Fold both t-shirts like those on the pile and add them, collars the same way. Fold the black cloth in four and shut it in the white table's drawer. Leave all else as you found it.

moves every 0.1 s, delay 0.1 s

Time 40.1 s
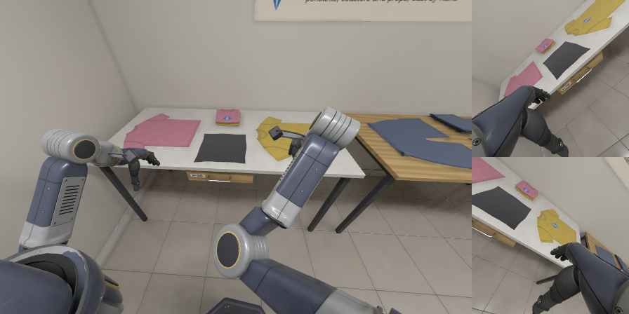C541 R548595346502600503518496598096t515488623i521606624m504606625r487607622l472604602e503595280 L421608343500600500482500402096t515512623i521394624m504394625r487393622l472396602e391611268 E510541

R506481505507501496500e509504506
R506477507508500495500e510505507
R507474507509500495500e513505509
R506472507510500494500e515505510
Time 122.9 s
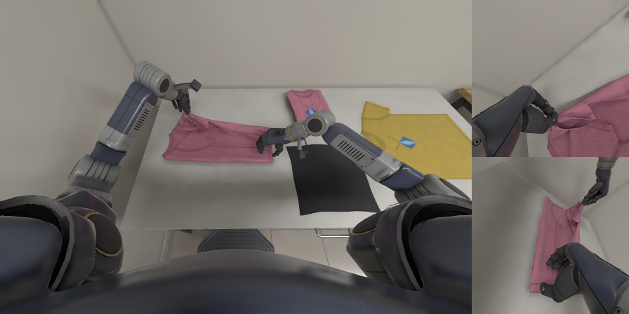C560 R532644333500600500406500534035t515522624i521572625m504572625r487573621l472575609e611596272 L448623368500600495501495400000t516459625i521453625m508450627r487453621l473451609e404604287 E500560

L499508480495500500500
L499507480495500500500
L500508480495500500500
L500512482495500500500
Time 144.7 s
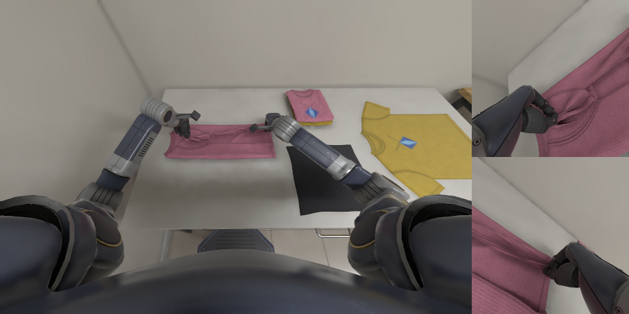C560 R535648366500599517499483599000t514553622i522550625m501550626r487547622l472549609e595610280 L444644356500599486501486401000t515459625i521453625m508450627r488453621l473451609e404615274 E500560

R500501491499500500500 L500503493
R500501490498500500500 L500503492
R499501491 L501503494
R500501493499500501500 L500502495
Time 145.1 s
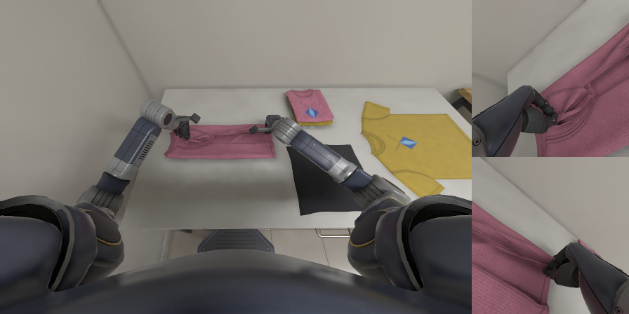C560 R535649363500599516499484599000t514553622i522550625m501550626r487547622l472549609e596611278 L444645354500599486501486401000t515459625i521453625m508450627r488453621l473451609e404616271 E500560

hold
R500499498
hold
hold
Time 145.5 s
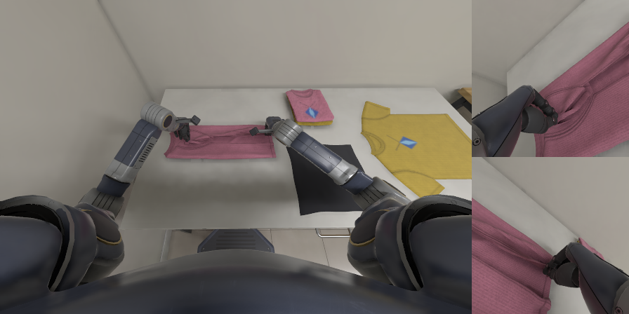C560 R535649361500599515499485599000t514553622i522550625m501550626r487547622l472549609e596612277 L444646353500599486501486401000t515459625i521453625m508450627r488453621l473451609e405617270 E500560

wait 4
Rt505522487i497483492m503490494r500502500l500501500 Lt504467483i498515493m497511493r500498500l499499501
Rt503503497i499500499m502500498r500508501l498509501 Lt502485492i499501498m496502496r499492501l497490502
Rt502482502i499513500m502515500r499518501l499521501 L501499499t500508499i500484501m496487499r499482501l498481501
R500499499t501470503i499521500m501519501r500521500l500523500 Lt500520500i501477500m496481499r499479500l500480500
R500498499t501465504i499517500m502521501r500514500l502515499 L500498499t501524501i500478500m498482499r501485500
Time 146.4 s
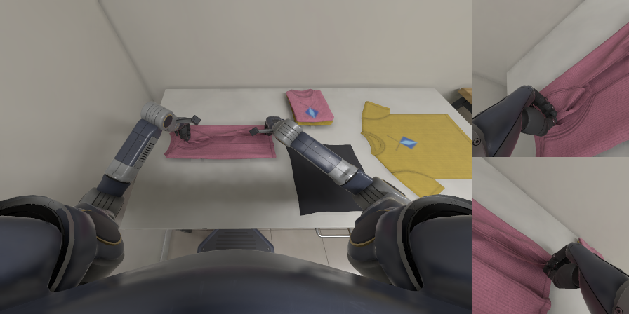C560 R535649361500599515499485599000t515551620i522557625m502557625r487559622l471563611e596611277 L444646353500599486501486401002t515460623i521444625m505443625r487441622l470437610e405617271 E500560

Rt500474502i499511500m502512499r501509499l502507499 Lt500514501i500488500m499489500r501491499l501493499
R500498499499500499500t499491500m501504499 Ll501496499
Rt499499500 L500499499r500498500
R500499500500500500500t500502500m500499500 L501498499t500499500i500501500
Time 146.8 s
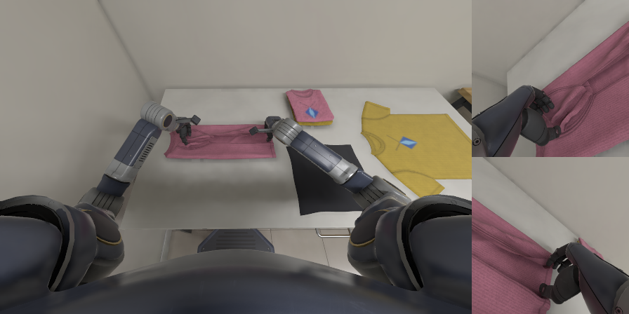C560 R535648361500599514499486599039t515519624i521572625m504573625r488572621l473574609e596611277 L444645353500599486501486401036t515479624i521427625m504428625r487428621l472427609e405617271 E500560

R501498499m500499500r500501500 L501497499500500499500
R501492497499497500500t500501500 L502492498501503499500
R500486496497493500500e509487506 L502487498502506500500e494494502
R500483495497492500500e510484507 L502484499503507500500e493493502
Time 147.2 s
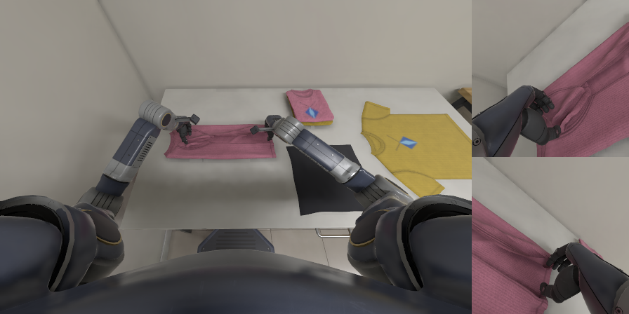C560 R535646360500599512496488599036t515521624i521572625m504572625r488573621l473574609e597610278 L445643352500599487497487401035t515478624i521428625m504428625r487428622l472426609e404616271 E500560

R500482495497493500500e509485506 L503483499503508500500e494494502
R500483495497493500500 L503483498503508500500e495495502
R500484495497493500500 L502485499503507500500e495495502
R500490497498495500500 L501491499502504499500
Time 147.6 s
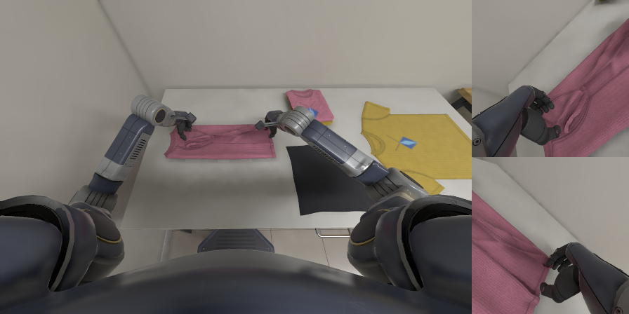C560 R535639358499600508485492598036t515521624i521572625m504572625r488573621l473574609e601604280 L446636352499600492486492401035t515478624i521428625m504428625r487428622l472426609e402614271 E500560

R500496498
L500499499
hold
hold
hold
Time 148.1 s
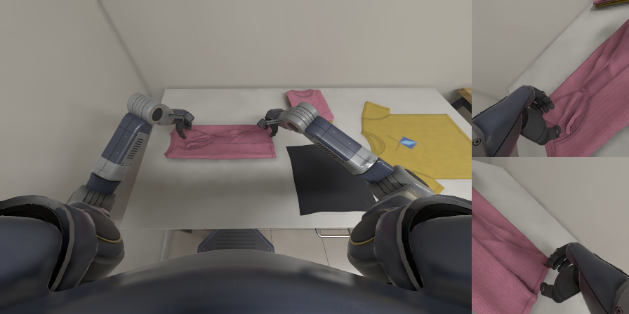C560 R535637358499600506482493598036t515521624i521572625m504572625r488573621l473574609e602602281 L446635352499600493484493402035t515478624i521428625m504428625r487428622l472426609e401613271 E500560

R501503499
R501507498
R502511496499501500500
R503514495
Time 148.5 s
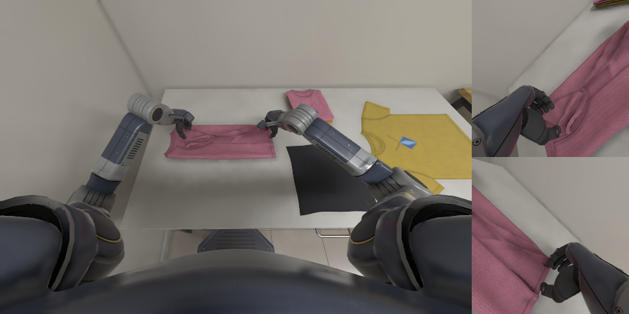C560 R535639358499600506482494598036t515521624i521572625m504572625r488573621l473574609e602603280 L446635352499600493484493402035t515478624i521428625m504428625r487428622l472426609e401613271 E500560

R502515495499500499500
R502515495499500499500
R502512496499500500500
R502508497499500500500
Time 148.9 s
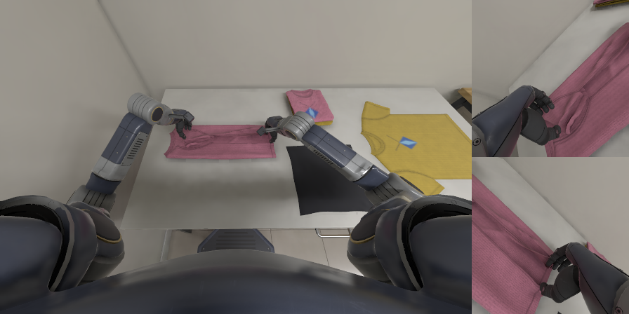C560 R536646356500600504482496598036t515521624i521572625m504572625r488573621l473574609e601606277 L446635353499600493484493402035t515478624i521428625m504428625r487428622l472426609e401613271 E500560

R501504497
hold
hold
hold
Ri500493500m500511500r500513501l502503500
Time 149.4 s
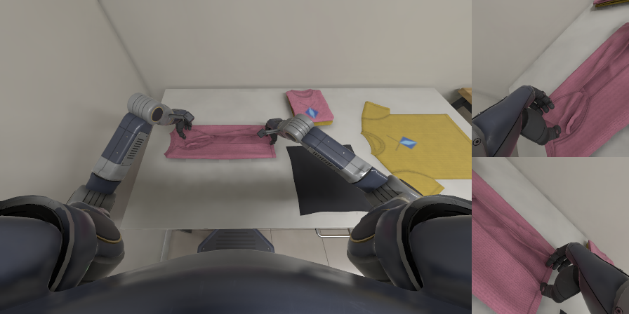C560 R537648355500600504482496598036t515521624i521572625m504572625r488573621l473574609e601607276 L446635353499600493484493402035t515478624i521428625m504428625r487428622l472426609e401613271 E500560

Ri500493501m500512501r500514501l502506500
Ri500493501m500512501r500514501
Ri500493500m500512500r500511499l501505500
Ri500493499l500504500
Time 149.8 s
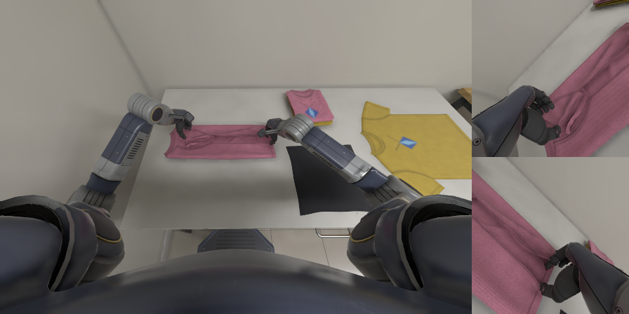C560 R536648355500600504482496598039t515521624i521565627m504585626r488588623l475580609e601607276 L446635353499600493484493402035t515478624i521428625m504428625r487428622l472426609e401613271 E500560

Rm500506499l500504500
Rl499504500
Ri500499500l499504500
Rl499504499
Rl499506499
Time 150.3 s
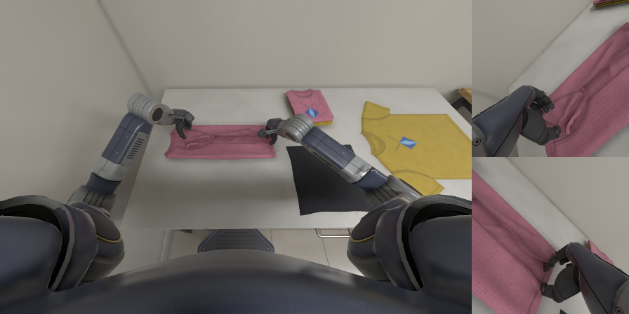C560 R536648355500600504482496598040t515521624i521559626m504593625r488594621l474587609e601607276 L446635353499600493484493402035t515478624i521428625m504428625r487428622l472426609e401613271 E500560

Rl499506498
Rl500503499
R500499499l500502499
R500495498500498500500l500501500
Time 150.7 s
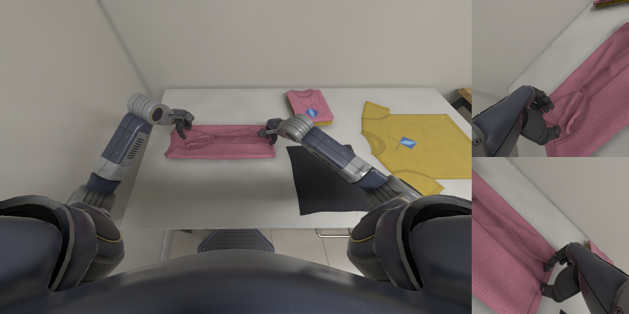C560 R536648355500600504482496598040t515521624i521558626m504593625r488594621l473593608e601607276 L446635353499600493484493402035t515478624i521428625m504428625r487428622l472426609e401613271 E500560

R500490497500496500500e506492502
R500485495500494500500e509488502
R500482494500492500500l500501500
R500484495500493500500
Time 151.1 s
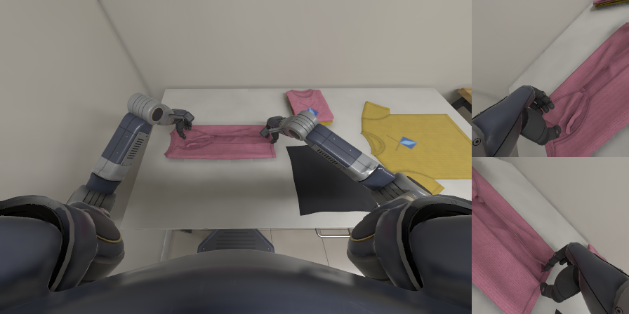C560 R536643354499600503475497597040t515521624i521558626m504593625r488594621l473594607e603604277 L446635353499600493484493402035t515478624i521428625m504428625r487428622l472426609e401613271 E500560

R500492497500496501500
hold
R500500499500500500500
hold
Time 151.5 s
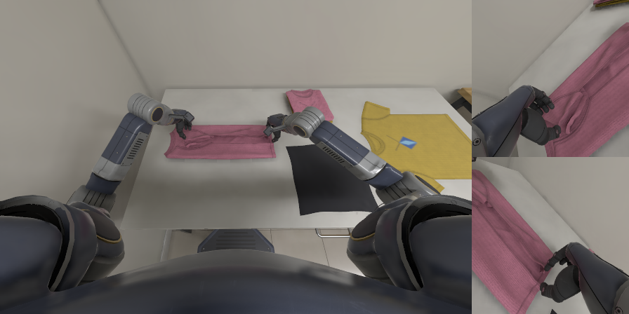C560 R536640353499600504470496595040t515521624i521558626m504593625r488594621l473594608e605602276 L446635353499600493484493402035t515478624i521428625m504428625r487428622l472426609e401613271 E500560

hold
R499499495500494500500i500513500m500494500r500494500l500494502 L509499503501507500500
R499500492500487500500m500488500r500488500l500488502 L518499508501513499500
R500500491500485500500m500488500r500488500l499488501 L521499510501515499500
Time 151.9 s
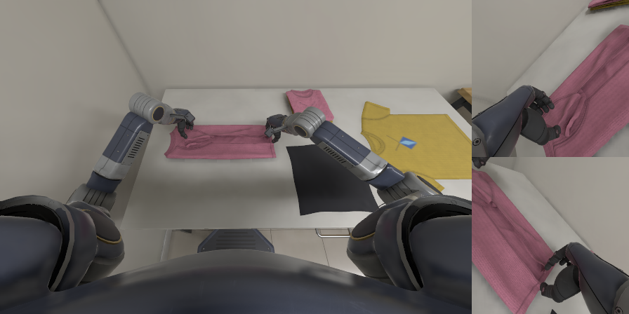C560 R536640352499600503464496593041t515521624i521565626m504590625r488590621l473589609e606601276 L449635354499600493477493403035t515478624i521428625m504428625r487428622l472426609e401613272 E500560

R499500491500485499500i500504500m500488500r500488500l499491499 L520499510501516499500
R498500490499485499500t500499500i500501500m500499500r500489500l500493499 L520499509501516499500
R498500490499485500500t501507499i500496499m500501500l500495500 L520499509502516499500
R499500491500485500500t500501500i500501500m500496500r500498500 L520500509502515499500
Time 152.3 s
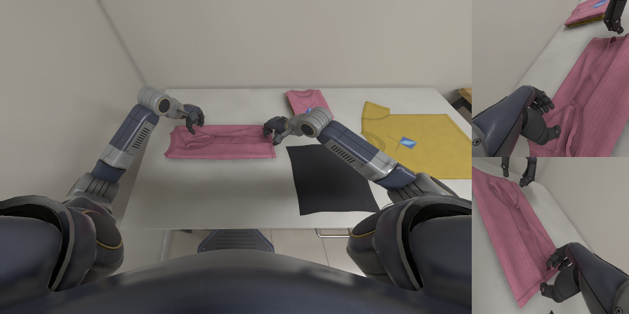C560 R535641348499600502443498582039t515521624i521571626m504579625r488575622l473576609e609598274 L458635359499600495454495411035t515478624i521428625m504428625r487428622l472426609e402610279 E500560

R499500491500485500500t500499500i500501500m500495500r500499500e506490500 L520499509501515499500
R498500490499485500500m500495500 L520499510501516499500
R498499491499485500500m500496500 L520499510502516499500
R498500491499485500500 L520500509502515499500e508489517
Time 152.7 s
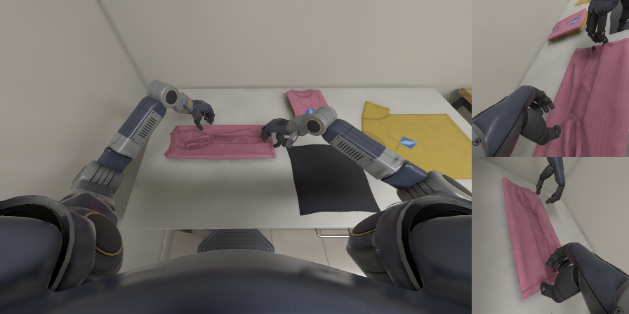C560 R535641344499600501426498567037t515522624i521572625m504575625r488573622l472574609e612594273 L466635363499600497434497425035t515478624i521428625m504428625r487428622l472426609e405606286 E500560

R498500490500485499500 L520500509501515499500
R498500490500485499500 L520499509501515499500
R498500490499485500500 L520499509501515499500
R498499491499485500500 L520499509502516499500
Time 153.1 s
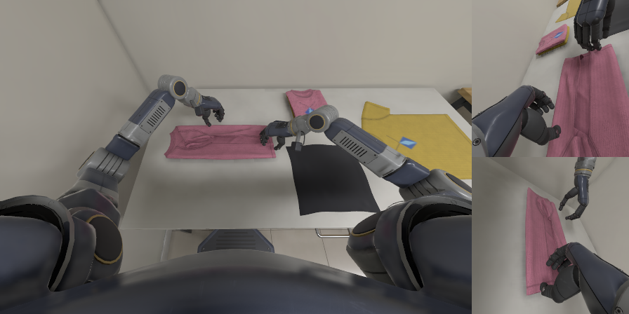C560 R534641340500600501412499548036t515521624i521572625m504572625r488573622l472574609e612593274 L476635368499600498418498442035t515478624i521428625m504428625r487428622l472426609e409602293 E500560

R498500492500486500500 L521500508502515499500
R499500494500491500500 L525501505501511500500
R500501497 L531502501500507500500
R500501499 L533503499500506500500
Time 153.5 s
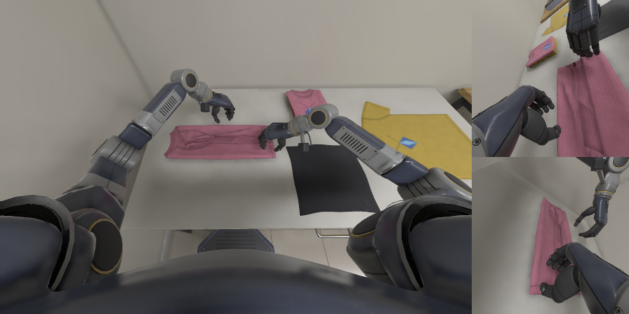C560 R534641337500600500406500533036t515521624i521572625m504572625r488573622l472574609e612593275 L486635371500600500409500460035t515478624i521428625m504428625r487428622l472426609e417599300 E500560

L533503499500506500500
R499501499 L533503499501505500500e522493512
L534503499501505499500e522493511
R499501499e501497502 L533503499500505499500
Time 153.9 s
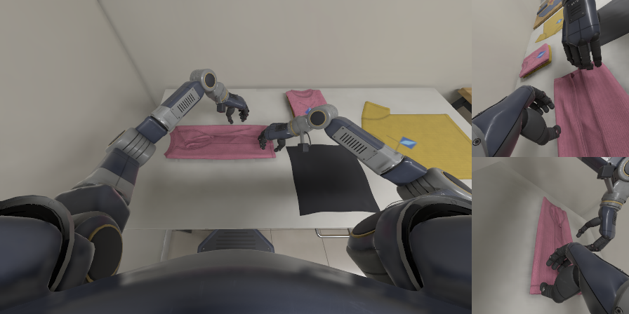C560 R533642338500600500406500533036t515521624i521572625m504572625r488573622l472574609e611593275 L501637372499600500405499468035t515478624i521428625m504428625r487428622l472426609e427596306 E500560

R500501499e501496502 L533502499500505500500
Re499500501 L533503499501506500500
R500500499 L533503499501506500500
R499501499 L533503499500505500500
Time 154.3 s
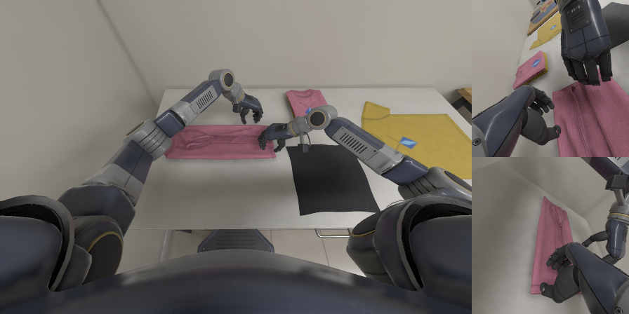C560 R533643337500600500406500533036t515521624i521572625m504572625r488573622l472574609e612593275 L518639372499600500403499477035t515478624i521428625m504428625r487428622l472426609e442592311 E500560

L532503498500505499500
R499501499 L524504498
L515507499501501500500
R499500498 L510507500
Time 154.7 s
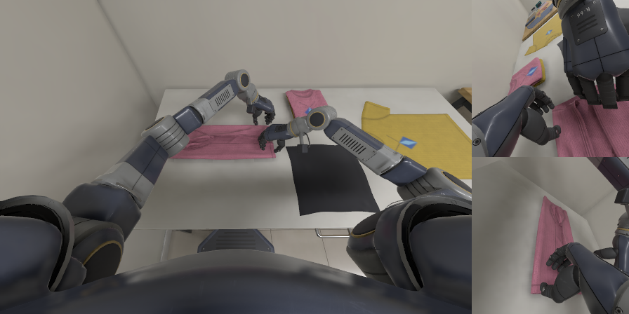C560 R533643338499600500406499533036t515521624i521572625m504572625r488573622l472574609e611593275 L528641372500600500402500482035t515478624i521428625m504428625r487428622l472426609e451590311 E500560

R499500499 L509507499
R499500499 L506504498
R499500499
hold
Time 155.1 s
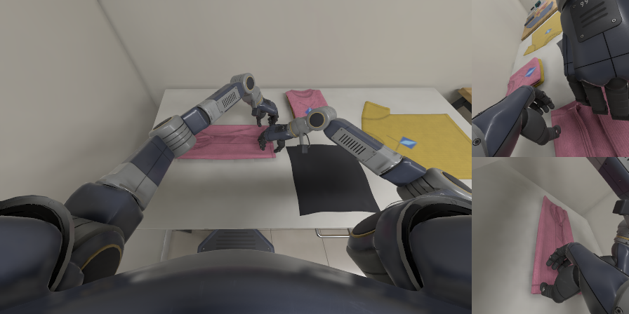C560 R533644337499600500406499533036t515521624i521572625m504572625r488573622l472574609e611593274 L532644372500600500402500482035t515478624i521428625m504428625r487428622l472426609e456590311 E500560

hold
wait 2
R499499499
L498498498
R498499499
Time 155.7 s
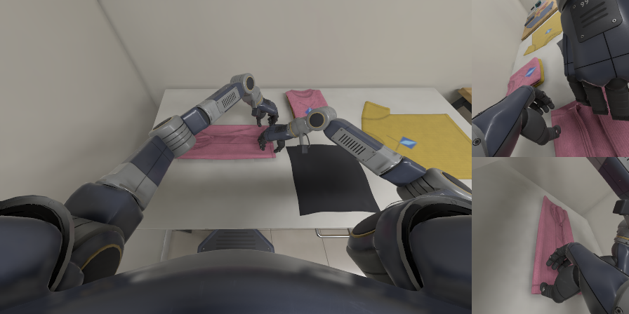C560 R533644337499600500406499533036t515521624i521572625m504572625r488573622l472574609e611593274 L532644372500600500402500482035t515478624i521428625m504428625r487428622l472426609e456590311 E500560

hold
hold
hold
R500504499 L499504498
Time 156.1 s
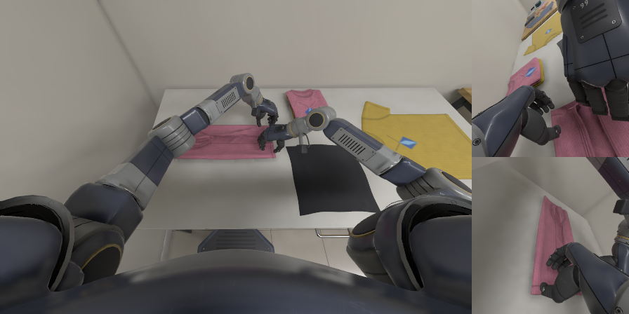C560 R533644337499600500406499533036t515521624i521572625m504572625r488573622l472574609e611593275 L532644372500600500402500482035t515478624i521428625m504428625r487428622l472426609e456590311 E500560

R500508499 L499508498
R500509500 L499509498
R500509500500500499500 L499509498
R500510500 L499510498
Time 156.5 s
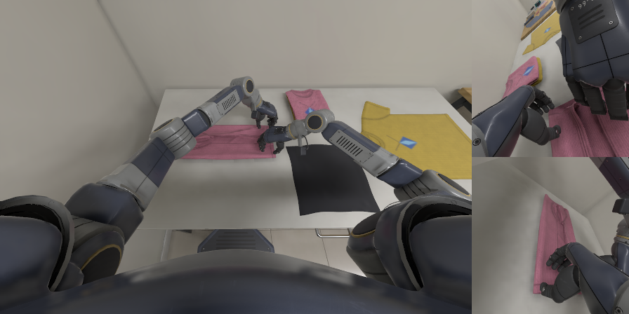C560 R533647338500600500406500533036t515521624i521572625m504572625r488573622l472574609e611595274 L532647372500600500402500482035t515478624i521428625m504428625r487428622l472426609e456591311 E500560

R500509500 L499509498500500499500
R500509500 L499508498
R500509500 L498508498
L499505498
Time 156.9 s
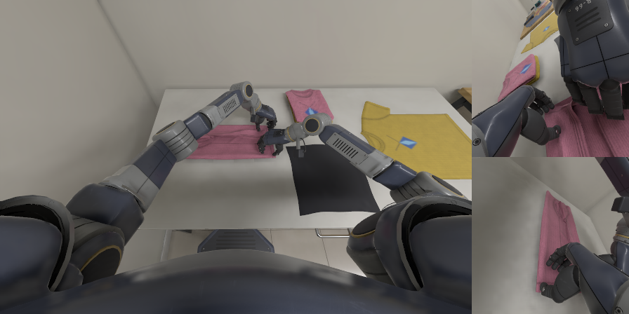C560 R534651338500600500406500533036t515521624i521572625m504572625r488573622l472574609e610597274 L532651371500600500402500482035t515478624i521428625m504428625r487428622l472426609e457593310 E500560

hold
R500500499
hold
Rt500501501i500501500
R499501499 L499501499i500499500
hold
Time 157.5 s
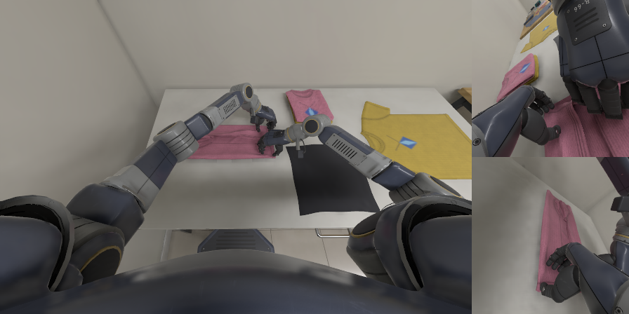C560 R534652338500600500406500533035t515522624i521572625m504572625r488573622l472574609e609597274 L532652371500600500402500482035t515478624i521428625m504428625r487428622l472426609e458593309 E500560

hold
Rt501500500 L499501499
R499502499 L499502499m501500500
Rm501501500
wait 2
Li500500501m499500500
hold
Rt501499499
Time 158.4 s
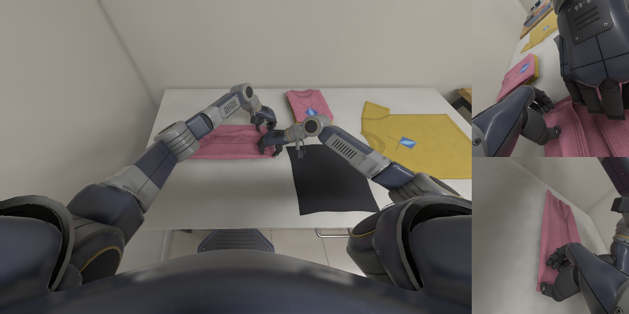C560 R534652338500600500406500533036t515522625i521572625m505572625r488573622l472574609e609597274 L532652372500600500402500482035t515479624i521428626m504428625r487428622l472426609e458593310 E500560

Rm499500500 Li500499500
hold
L498503498
Ri499500500r500497500l500498500
Rt501504500i500497500m500499500r500494500l500494500
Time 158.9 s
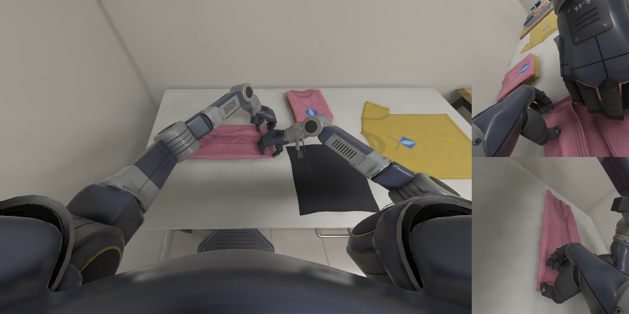C560 R534652338500600500406500533036t515521624i521572625m504572625r488573622l472574609e609598274 L532652372501600500402501482035t515479624i521428626m504428625r487428622l472426609e458593310 E500560

Rt501511499i500494499m500497500l500495500 Lt500496500i500504500m500504500r500505500l500505500
R498501500t502521495i500489497m500494498 L498502499t500495500i500506500m500505500
R497502500t503531489i499483495m501491497r500498500l500498500 L496502499i500506500m500505500r500506500l500505500
R497501500t503527489i499484495m501491497r500497500l500496500 L495503499t500495500i500506500m500505500r500506500l500505500
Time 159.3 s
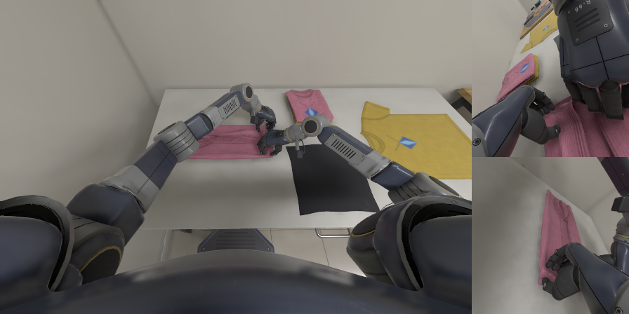C560 R533653338500600500406500533008t516541619i520561623m504566623r488567621l472569609e609598274 L532652372501600500402501482028t515475624i521433626m504433625r487433622l472431609e458593310 E500560

R496500499t502516493i500488497m500492499r500496500l500495500 L495503498t500495500i500506500m500505500r500506500l500505500
R496501499t502512495m500494499r500496500l500495500 L495503498t500495500i500507500m500505500r500506500l501505500
R496502500t502513495i500486496m500495500r500496500l500496500 L495503498t500495500i500507500m500505500r500506500l501505500
R496502500t502515493i499485495m500495499r500496500l500496500 L495503499t500495500i500507499m500505500r500506500l500505500
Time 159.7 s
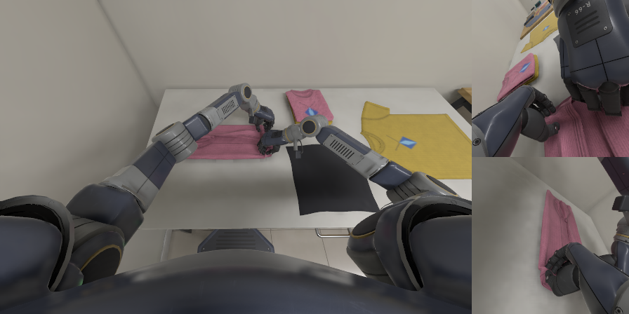C560 R532653339500600500406500533000t517546618i521560624m504560622r488562621l472564609e609598275 L531652371501600500402501482018t515471625i521439626m504438625r487439622l472436609e457594310 E500560

R496502500t502516493m500494499r500496500l500496500 L495503499t500494500i500508499m500505500r500506500l500505500
R496502499t502517492i499484494m500494498r500496500 L495503499t500494500i500507500m500505500r500506500l500505500
R496502500i500483494m500494498l501497500 L495503499t500494500i500506500m500505500r500506500l500505500
R495503500t503518491m500493498r500498500 L495503499t500493499i500508498m500505500r500506499l500505500
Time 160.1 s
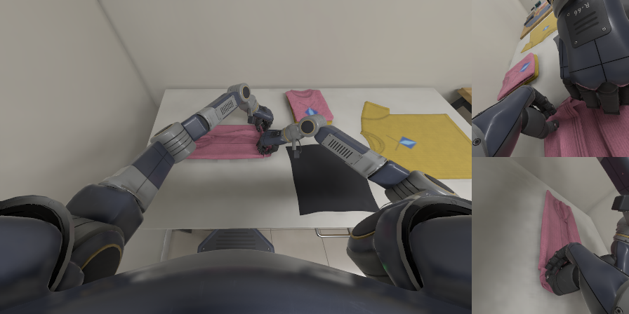C560 R531653339500600500406500533000t516546619i520559624m504558623r488557621l472559609e608598276 L529652372501600500402501482006t516466625i521445627m504445625r487448622l472443609e455594310 E500560

R496502499i500483494r500498500 L495504499t499492499i500506498m500505500r500505499l500505500
R497502499t503520490i499483493r500498500l500498500 Lt499496499i500504499m500506500l500505500
Rm501493498r500498500 L496503499m500507499l500505500
Rt503521489i498482493r500498500l500498500 Lt500488497i499508498m501504498
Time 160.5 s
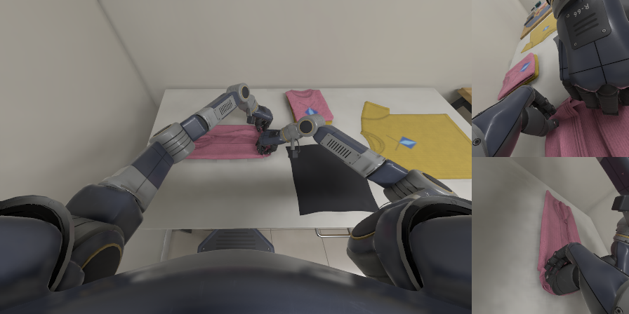C560 R530653339500600500406500533000t516545620i522558624m504557624r488555621l473557609e608598276 L529652372501600500402501482003t516466626i522446627m504448627r487452621l472449609e455594310 E500560

Rm501493497 Lt502474491i498515494m501506496
Rt503522489m500493497l500499500 Lt504462483i497521491m501509494
R499502499i499482493m500493497r500499500l500499500 Lt504460480i497523489m501511493
Rl500499500
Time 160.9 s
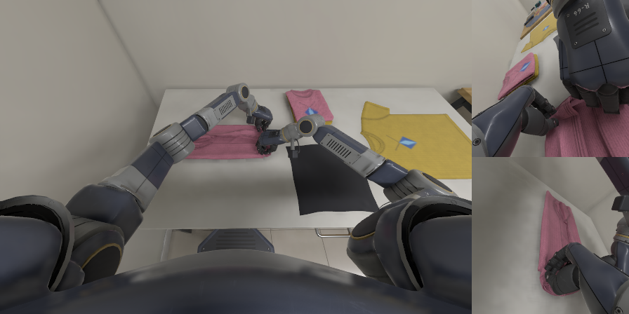C560 R530653339500600500406500533000t516545620i520557625m504556624r488553622l473555609e608598276 L529652372501600500402501482001t516464625i522447626m504448626r487452621l472451609e455594310 E500560

Rt504523488i500481492m501492497r500498500l500498500
Ri501480492 Lm500512494
Rt504523488
hold
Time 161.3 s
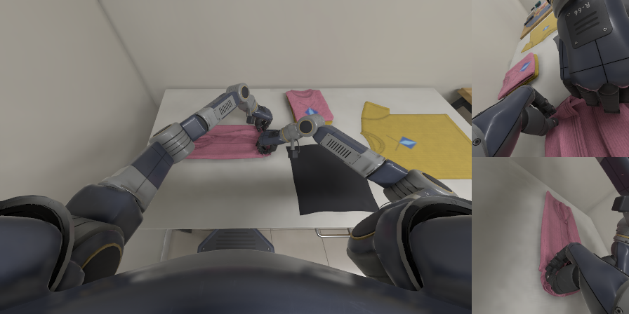C560 R530653339500600500406500533000t515545621i517557625m504555624r488551622l472553609e608598276 L529652372501600500402501482001t516463625i522446627m503448626r487452621l472451609e455594310 E500560

Rt504524488m500492496r500499500l500499500
Rm500491496
hold
Ri503479491
Rt505524487
Rr500499500l500499500
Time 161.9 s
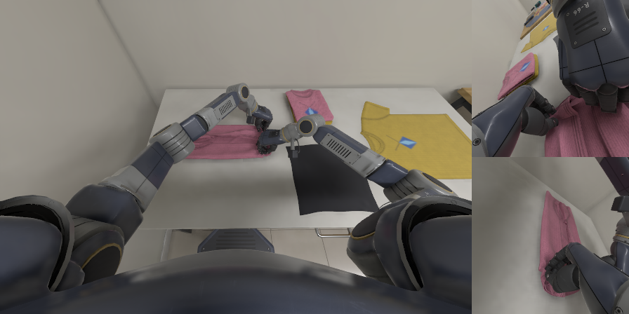C560 R530653339500600500406500533000t516548621i522556626m503554624r488550622l472552609e608598276 L529652371501600500402501482001t516463625i521446627m502449626r487452621l472451609e455594310 E500560

Ri495482492m501492496
Rt503518490i495488495r500499500
Rt503518490
R499500499i495487494m502492497r500499500l500499500 L497502499
R498496499t504519489i496486493 L496498500
R496490499r500499500 L494493500
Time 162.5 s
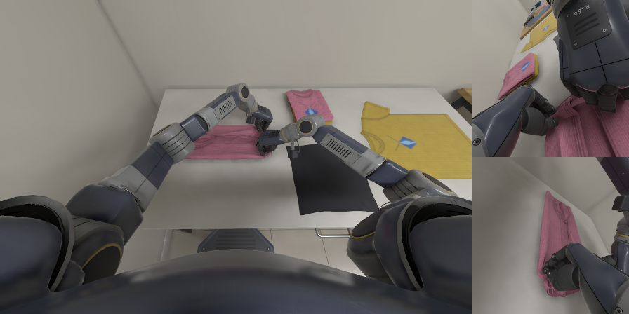C560 R530653339500600500406500533000t516552619i524550624m503553624r488549622l472551610e608598277 L529652371501600500402501482001t516463625i521446627m502449626r487452621l472451609e454594310 E500560

R494486499i497484492m501491496 L492488500500500501500
R494485499t505519489 L493485499t504461480i497525489
R495486498 L494485499
R494486498 L494486500m503512494
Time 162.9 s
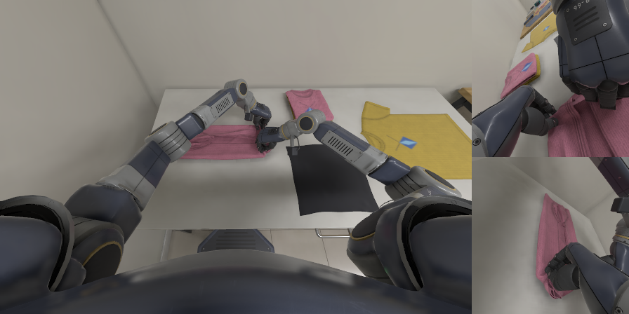C560 R528648338500600500406500533000t514552619i519555626m502554625r488548622l472550609e608596277 L526648371500600500402500482001t516463625i522446627m502449626r487452621l472451609e452594310 E500560

R491484499 L491484500t504460480
R488483499 L487483500
R486483499i500480491e497489514 L486483499
R486483499 L485482499
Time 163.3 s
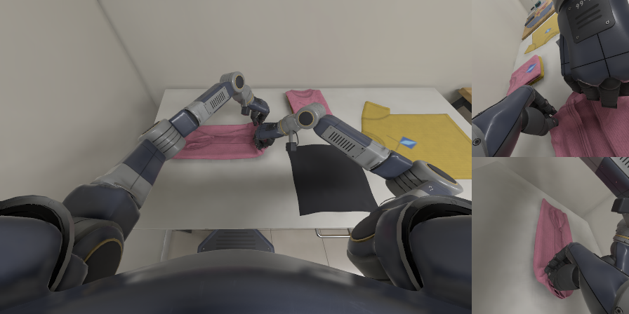C560 R524640338500600500406500533000t513552619i519555626m502554625r488548622l472550609e607592282 L522641372500600500402500482001t515464625i522447626m501449626r487452621l472451609e446592311 E500560

R486483499l500499500 L486482499
R487484498m502489495 L488484499
R491489499r500499500 L492490499
hold
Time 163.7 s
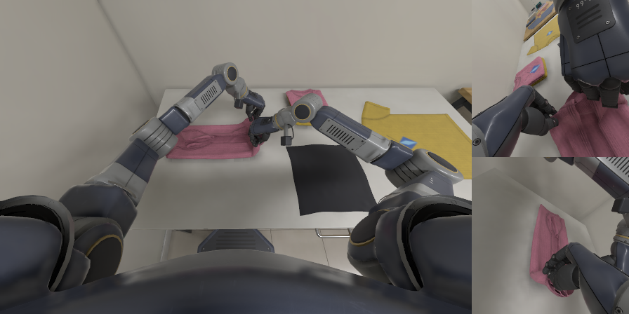C560 R519634338500600500406500533000t515553619i523550624m502555625r488548622l472550610e606589286 L517634372500600500402500482001t515464625i522447626m501449626r487452621l472451609e442592311 E500560

R500500499
hold
hold
hold
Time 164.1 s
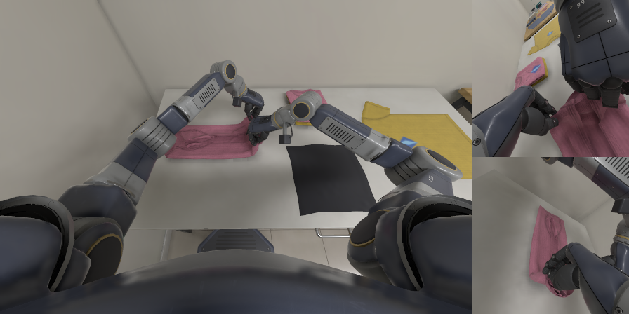C560 R518633338500600500406500533000t515553619i523550624m502555626r488547622l472549609e606589286 L516633372500600500402500482001t515464625i522447626m501449626r487452621l472451609e442591311 E500560

R487491498 L487490499500500499500
R475482498 L475482500500500498500e480496500
R469479498 L470479500500500497500
R469480498 L470479500500500498500
